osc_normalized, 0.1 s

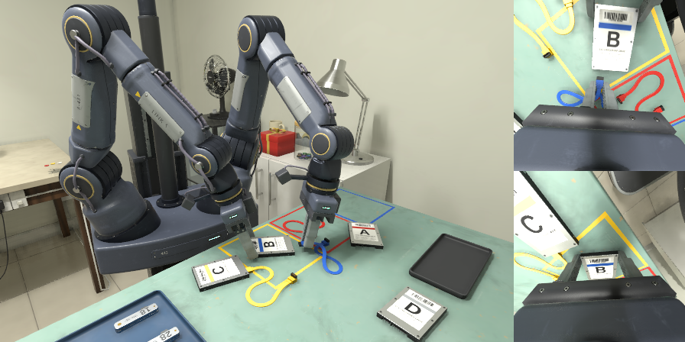R 353 79 867, 14 31 -94, -91 42 0, 69. L 422 187 879, -7 -16 -98, -90 43 0, 13. Camera 882 -207 1262, -81 47 -35, 50 86 -1

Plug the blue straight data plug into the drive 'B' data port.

[0.000, 0.000, 0.000, 0.000, 0.000, 0.000, -0.08, -0.003, -0.011, -0.026, 0.000, 0.000, 0.000, 1.00]
